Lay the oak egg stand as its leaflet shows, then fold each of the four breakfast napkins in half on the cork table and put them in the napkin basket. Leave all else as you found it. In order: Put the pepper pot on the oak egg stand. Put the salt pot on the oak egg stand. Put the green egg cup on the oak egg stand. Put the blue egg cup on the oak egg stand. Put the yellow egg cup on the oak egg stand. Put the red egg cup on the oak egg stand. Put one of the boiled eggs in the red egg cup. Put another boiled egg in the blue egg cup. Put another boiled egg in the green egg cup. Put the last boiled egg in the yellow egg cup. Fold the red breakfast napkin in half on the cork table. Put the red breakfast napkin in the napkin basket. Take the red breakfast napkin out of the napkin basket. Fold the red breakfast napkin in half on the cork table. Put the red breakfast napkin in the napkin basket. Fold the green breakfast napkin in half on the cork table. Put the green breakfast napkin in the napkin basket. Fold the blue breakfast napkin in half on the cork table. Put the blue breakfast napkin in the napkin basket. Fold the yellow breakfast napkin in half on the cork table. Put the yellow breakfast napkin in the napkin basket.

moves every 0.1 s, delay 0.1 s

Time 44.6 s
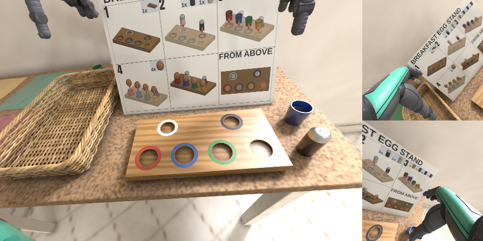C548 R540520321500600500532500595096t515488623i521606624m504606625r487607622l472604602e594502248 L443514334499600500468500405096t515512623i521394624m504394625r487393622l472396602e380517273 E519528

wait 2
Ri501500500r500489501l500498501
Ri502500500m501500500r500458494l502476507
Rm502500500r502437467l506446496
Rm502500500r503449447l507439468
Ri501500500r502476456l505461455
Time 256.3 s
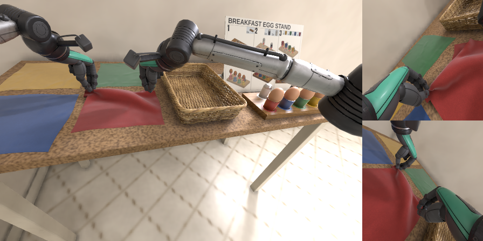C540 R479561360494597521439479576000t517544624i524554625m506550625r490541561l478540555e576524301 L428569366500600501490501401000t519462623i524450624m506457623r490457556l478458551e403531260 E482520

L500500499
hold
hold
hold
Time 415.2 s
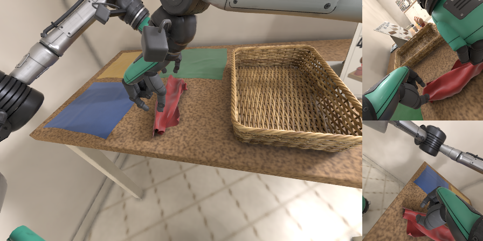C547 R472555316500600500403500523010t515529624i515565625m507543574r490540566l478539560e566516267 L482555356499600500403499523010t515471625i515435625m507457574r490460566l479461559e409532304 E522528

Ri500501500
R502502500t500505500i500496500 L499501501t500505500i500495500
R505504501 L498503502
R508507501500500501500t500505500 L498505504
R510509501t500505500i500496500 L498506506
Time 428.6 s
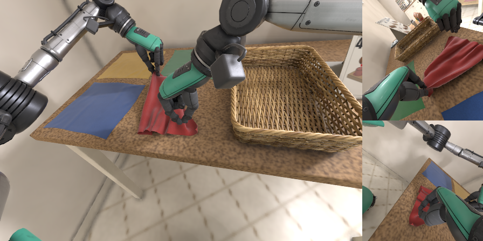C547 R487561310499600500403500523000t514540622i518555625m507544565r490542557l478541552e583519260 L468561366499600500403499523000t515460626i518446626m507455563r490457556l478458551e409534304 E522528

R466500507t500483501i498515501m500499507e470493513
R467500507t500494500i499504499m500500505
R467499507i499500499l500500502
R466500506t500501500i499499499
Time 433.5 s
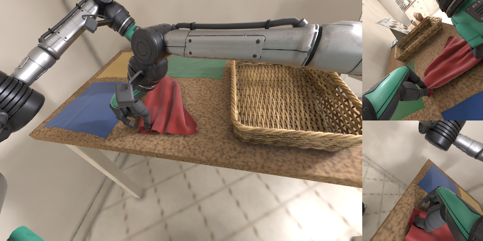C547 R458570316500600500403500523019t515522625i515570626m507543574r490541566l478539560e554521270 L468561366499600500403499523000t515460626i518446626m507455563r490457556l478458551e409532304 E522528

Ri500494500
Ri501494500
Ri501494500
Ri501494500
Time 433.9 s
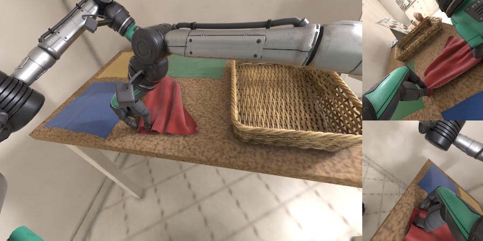C547 R458570316500600500403500523014t515523625i516562626m507543574r490541566l478539560e554521270 L468561366499600500403499523000t515460626i518446626m507455563r490457556l478458551e409532304 E522528

Ri500494500
Ri501494500
Ri501494499
Ri501493499
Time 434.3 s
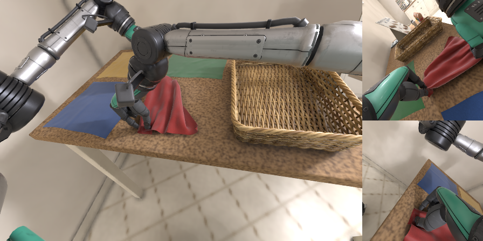C547 R458570316500600500403500523011t515523625i516555626m507543574r490541566l478539560e554521270 L468561366499600500403499523000t515460626i518446626m507455563r490457556l478458551e409532304 E522528

hold
Ri500496499
Rt500506499i500498499
Rt500511498i501495498m500500499r500500499l500500499
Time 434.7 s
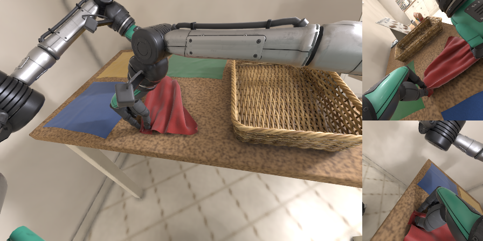C547 R458570316500600500403500523008t515523625i517549625m507543574r490541566l478539560e554521270 L468561366499600500403499523000t515460626i518446626m507455563r490457556l478458551e409532304 E522528

Rt500515497i501492497m500500497r500500497l501500497
Rt501514497i502491497
Rm500500497r500500497l501501497
Rt501512497i501492496m500500497r500500497l501500497
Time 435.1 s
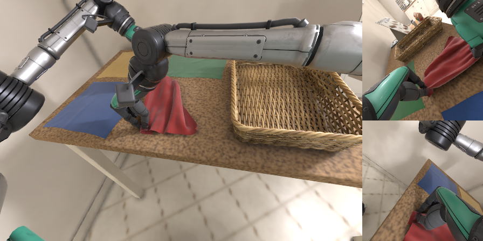C547 R458570316500600500403500523000t515530624i518545624m507543571r490541563l479539557e554521270 L468561366499600500403499523000t515460626i518446626m507455563r490457556l478458551e409532304 E522528

R501502499t501513497i501492496m500500497
Ri501491496m500500497r500500497l500500498
R501502499m500500497r500500497l500500498
R501502499m500500497l500500498
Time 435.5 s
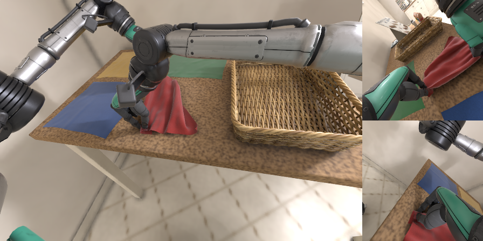C547 R459570316500600500403500523000t515532624i517546624m507543568r490540560l479540554e555521270 L468561366499600500403499523000t515460626i518446626m507455563r490457556l478458551e409532304 E522528

R502502500t501513497m500500497r500501497l500501498
R502502499
R502502499m500501498l500501499
R503502500r499501499l500501499 L500500500
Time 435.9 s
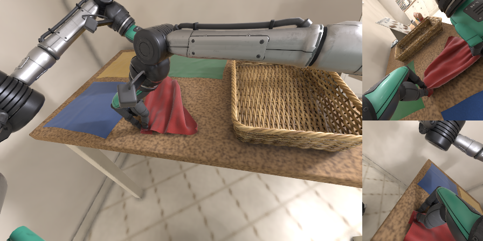C547 R459570316500600500403500523000t514532624i517546624m507543564r490541557l479541552e555521270 L468561366499600500403500523000t515460626i518446626m507455563r490457556l478458551e409532304 E522528

hold
R503502499m500501499r499501499l500501499
Rr500501499
R503502500
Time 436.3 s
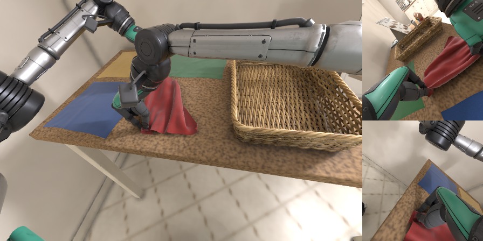C547 R460570316500600500403500523000t514533624i517546624m507545563r490542556l478542551e556521270 L468561366499600500403500523000t515460626i518446626m507455563r490457556l478458551e409532304 E522528

R503502500
Rr500501500
R503503500
hold
R503503499
R504503499
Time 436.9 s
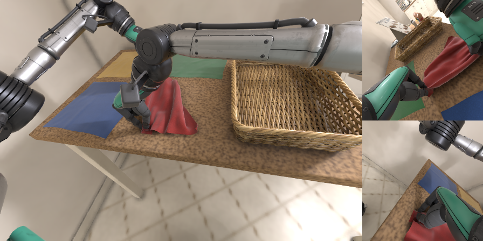C547 R460570316500600500403500523000t514533624i517547624m507545563r490543556l478542551e556521270 L468561366499600500403500523000t515460626i518446626m507455563r490457556l478458551e409532304 E522528

hold
hold
R503503500
R504503500
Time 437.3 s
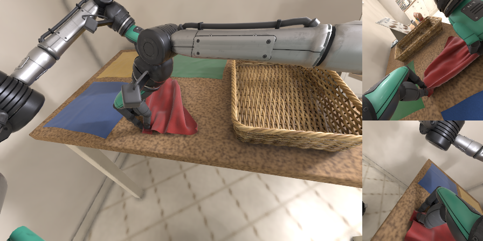C547 R461570315500600500403500523000t514533624i517547624m507545563r490543556l478542551e557521270 L468561366499600500403500523000t515460626i518446626m507455563r490457556l478458551e409532304 E522528

hold
R503503499
R503503499
hold
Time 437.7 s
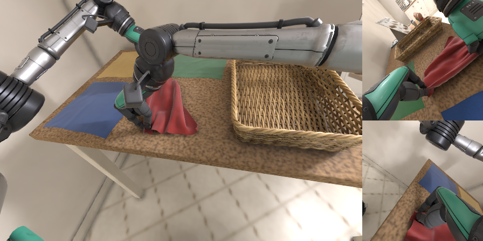C547 R461570315500600500403500523000t514533624i517547624m507545563r490543556l478542551e557521270 L468561366499600500403500523000t515460626i518446626m507455563r490457556l478458551e409532304 E522528

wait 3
R503498500 L502496500
R504493500 L505492499
R504486500t502513496 L507487499
R503481499e503490497 L509484498
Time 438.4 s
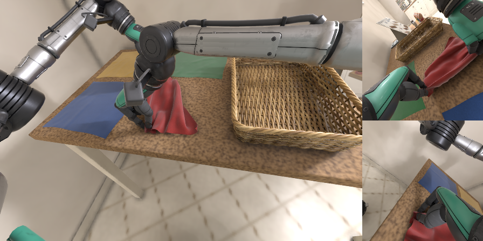C547 R462569315500600500403500523000t514533624i517547624m507545563r490543556l478542551e558520269 L469559366499600500403500523000t515460626i518446626m507455563r490457556l478458551e409532304 E522528

R504477499e502487497 L512482497
R506475499e503488497 L515482497
R510475499e508491496 L517482497
R512476498e510490495 L518483496
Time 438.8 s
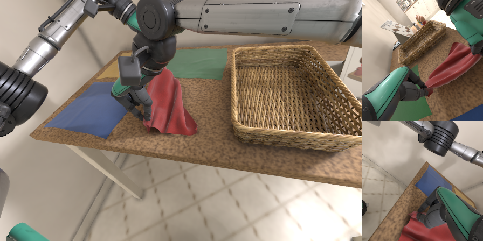C547 R464560315500600500403500523000t514533624i517546624m507545563r490543556l478542551e559516269 L474552365499600500403499523000t515460626i518446626m507455563r490457556l478458551e413529306 E522528

R514477497 L518483496
R515478496 L518483495
R517480496 L519483495500500499500
R518481496 L519484496
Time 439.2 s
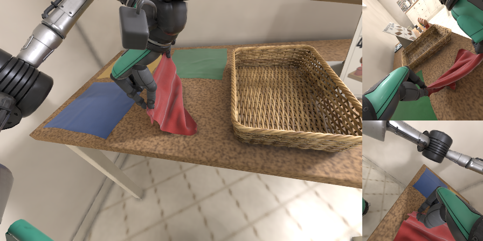C547 R470550314500600500403500523000t514533624i517546624m507545563r490543556l478542551e564512266 L482545364499600500403499523000t515460626i518446626m507455563r490457556l478458551e417526307 E522528

R518481496 L519484496
R518480495 L518483496
R519481495e513491492 L518484495
R518481496 L519484495
